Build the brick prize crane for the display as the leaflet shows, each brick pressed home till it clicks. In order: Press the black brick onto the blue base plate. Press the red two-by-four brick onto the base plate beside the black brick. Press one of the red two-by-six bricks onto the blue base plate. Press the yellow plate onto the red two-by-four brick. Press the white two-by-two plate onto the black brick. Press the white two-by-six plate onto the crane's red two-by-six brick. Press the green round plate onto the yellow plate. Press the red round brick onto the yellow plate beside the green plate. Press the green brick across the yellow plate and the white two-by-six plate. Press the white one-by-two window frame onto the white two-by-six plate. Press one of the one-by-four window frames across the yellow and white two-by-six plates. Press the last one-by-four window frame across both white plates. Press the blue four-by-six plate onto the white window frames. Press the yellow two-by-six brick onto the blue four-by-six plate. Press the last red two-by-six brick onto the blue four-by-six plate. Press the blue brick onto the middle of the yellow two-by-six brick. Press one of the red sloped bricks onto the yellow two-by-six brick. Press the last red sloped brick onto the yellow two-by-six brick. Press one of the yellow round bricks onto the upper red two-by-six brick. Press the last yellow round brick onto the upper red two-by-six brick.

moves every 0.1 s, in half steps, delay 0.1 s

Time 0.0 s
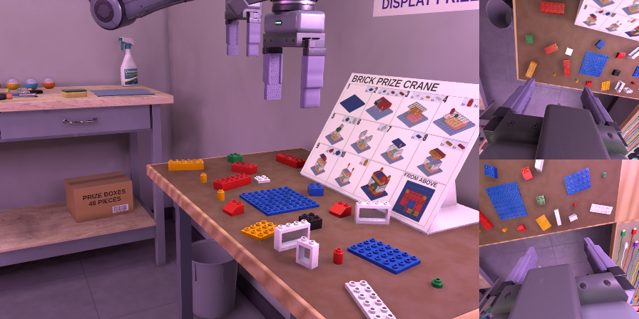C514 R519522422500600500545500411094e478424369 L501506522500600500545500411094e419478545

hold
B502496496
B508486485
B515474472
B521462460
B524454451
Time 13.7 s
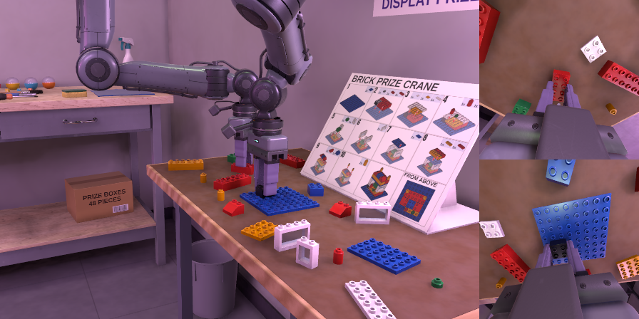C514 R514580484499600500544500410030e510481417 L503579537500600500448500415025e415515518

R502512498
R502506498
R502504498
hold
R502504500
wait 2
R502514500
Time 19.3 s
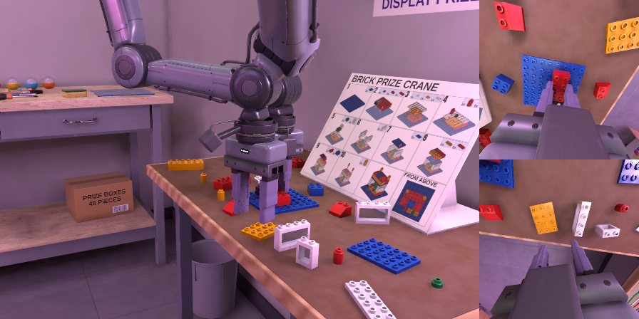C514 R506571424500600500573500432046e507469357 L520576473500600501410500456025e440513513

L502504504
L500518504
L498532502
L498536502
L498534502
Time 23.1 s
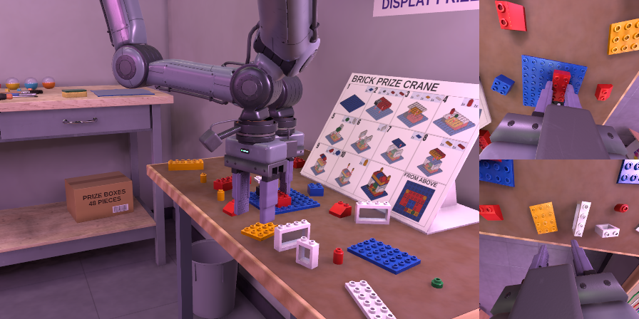C514 R506571424500600500573500432046e507469357 L520577474500600501411501455034e440513513

hold
L498498500
L498480500
L502462506500498500540
L509462536498480500540
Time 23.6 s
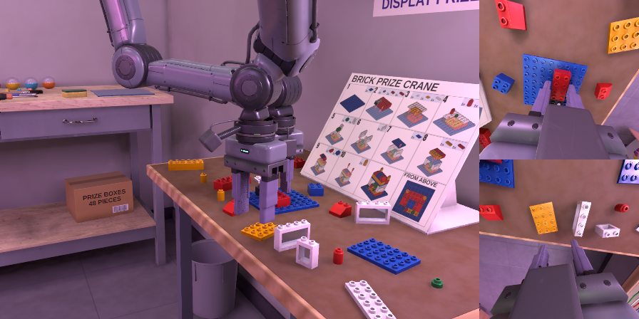C514 R506571424500600500573500432046e507469357 L520575474500600502411501455034e439513513

L516474570500460500540
L516488592500450500540
L520494598500446500540
L520498598500444500528
L520500598500444498500
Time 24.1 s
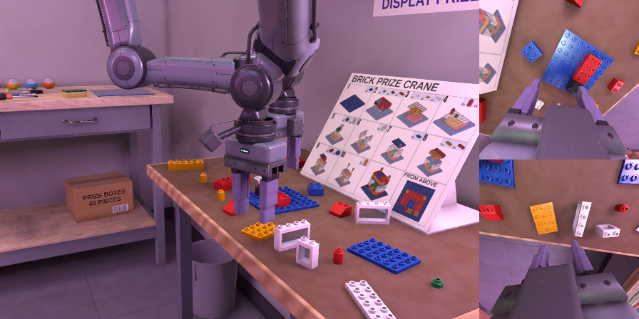C514 R506571424500600500573500432046e507469357 L524569492500600501432500426081e436514516

L520500600500444498500
L518498600500446500500
L520498598500446500500
L520500600502444500500
L520500600502444500500
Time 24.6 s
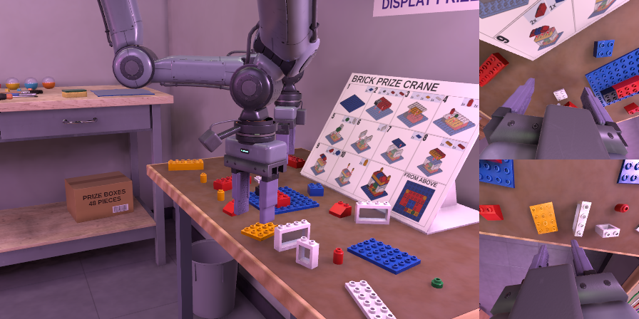C514 R506571424500600500573500432046e507469357 L530569522500600500485500401094e440513521

L520500600500444500500
L520500598500446500500
L520504596500448500500
L518508586500452500500
L514510570500460500500
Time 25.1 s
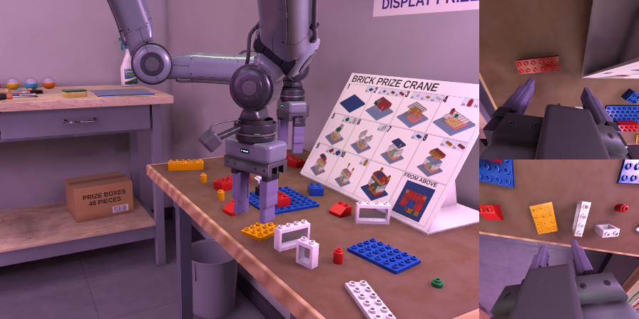C514 R506571424500600500573500432046e507469357 L535569547500600500532500405094e447511525

L509508548502472500500
L507506530502484500500
L502504512
L500500502500498500500
hold
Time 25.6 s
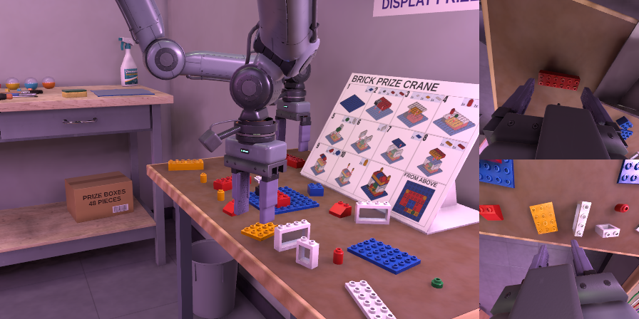C514 R506571424500600500573500432046e507469357 L537571559500600500553500415094e452509529

L500500500
L500504500
L498518500
L496532498500498500500
L496534498
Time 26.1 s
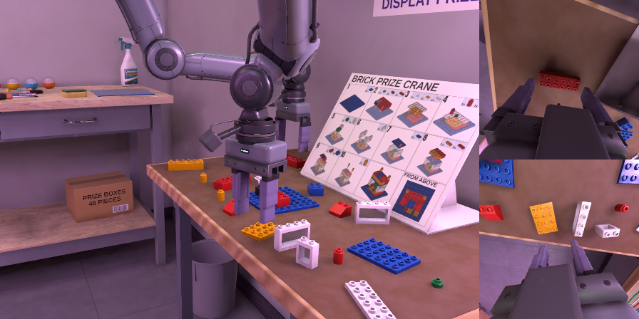C514 R506571424500600500573500432046e507469357 L537573559500600500553500415094e452509529

L500526498
L500514500
L500506500
hold
L500502500
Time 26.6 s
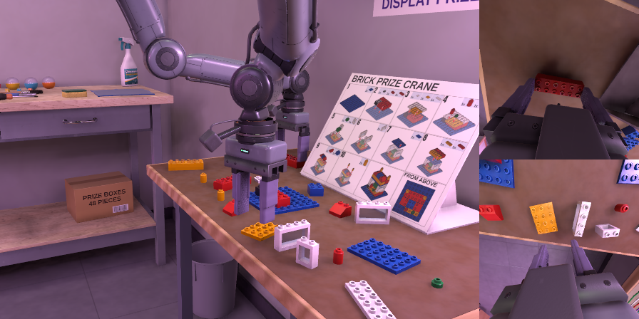C514 R506571424500600500573500432046e507469357 L536579559500600500554500416094e453509528

L500500500500500500487
L500500500
hold
hold
hold
hold
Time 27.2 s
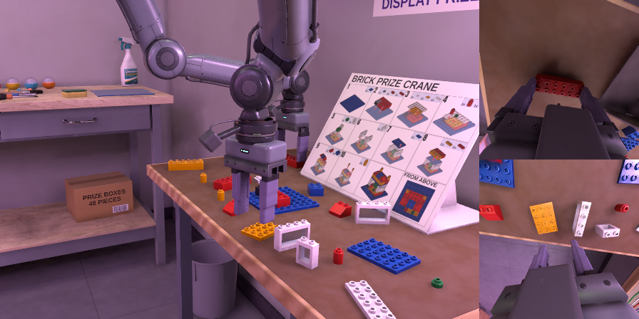C514 R506571424500600500573500432046e507469357 L536579559500600500554500416089e453509528

hold
L500500500500500500490
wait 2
L500480494
L498458484
L495446462500502500500
L491442438500504500500
L488450416
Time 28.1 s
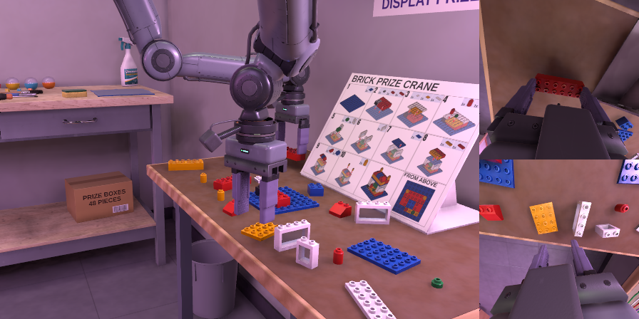C514 R506571424500600500573500432046e507469357 L536571555500600500554500416089e450510527

L486464404500504500500
L486484398
L486502394498504500500
L486508392498504500500
L486508392500504500500
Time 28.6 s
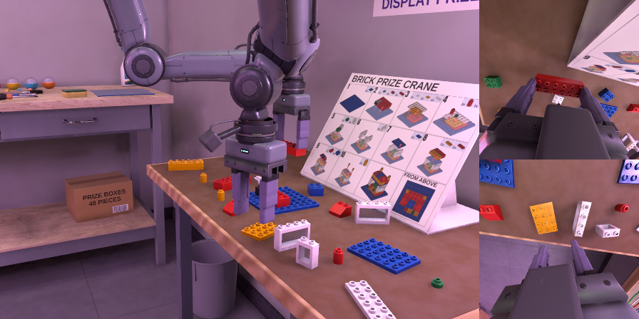C514 R506571424500600500573500432046e507469357 L532563528500600500551500414089e442512523

L484506394500504500500
L486506394498504500500
L486506392498504500500
L486506394500504500500
L488508408500504500500
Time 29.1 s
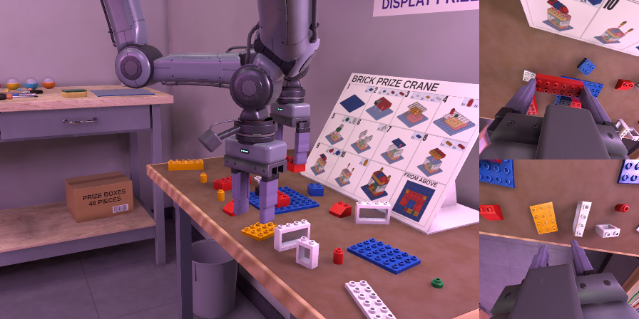C514 R506571424500600500573500432046e507469357 L528565499500600500547500412089e440513518

L490510426
L493512452498502500500
L495516474
L498510490
hold
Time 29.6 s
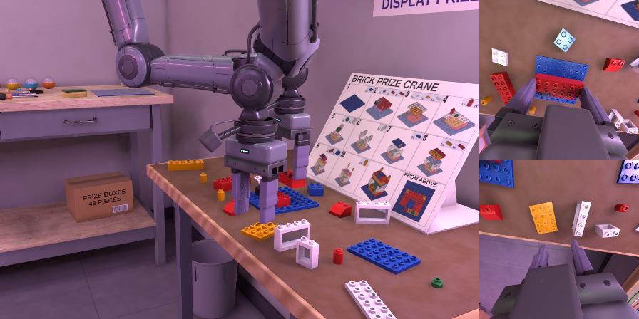C514 R506571424500600500573500432046e507469357 L525568481500600500545500411089e442512513

L500500500
hold
L500502500
L498512500
L496522500500500502500
L498526500
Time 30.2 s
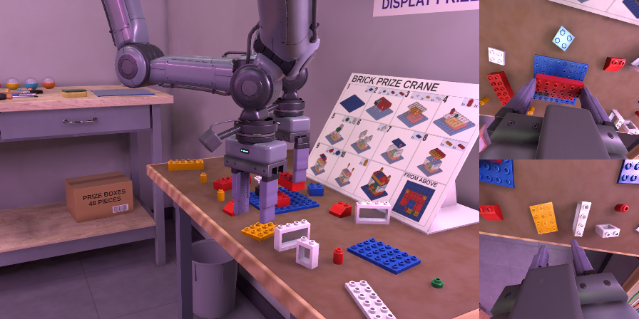C514 R506571424500600500573500432046e507469357 L525570481500600500545500411089e441512513

L500526500
L500522500
L498514498
L498506498
L498502498
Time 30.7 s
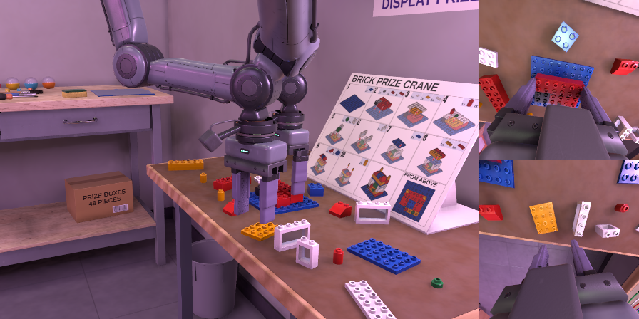C514 R506571424500600500573500432046e507469357 L525576481499600500545500411089e441512511

hold
L502500498
L504500502
L504502504
L500502504
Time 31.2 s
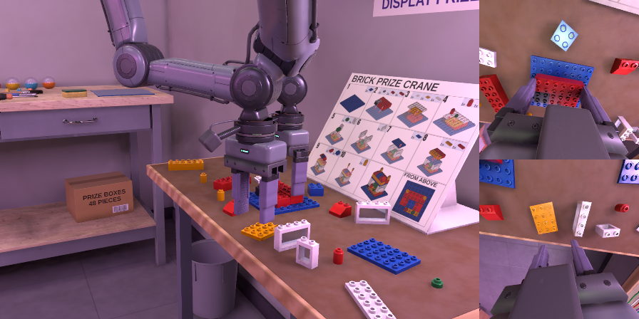C514 R506571424500600500573500432046e507469357 L525576480499600500545500411089e441512511

L496504502
L496522502
L496540500
L496544500
L494534500
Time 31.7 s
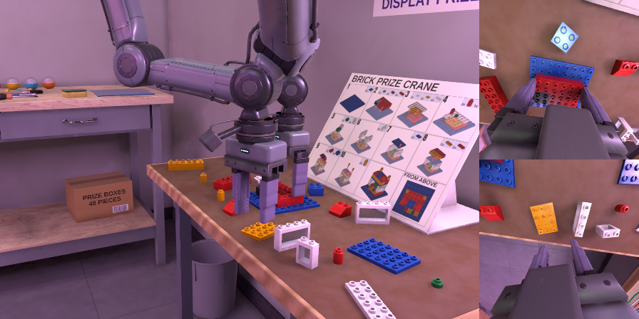C514 R506571425500600500573500432046e507469357 L525577481499600500545500411089e441512510

L500500496
hold
hold
hold
hold
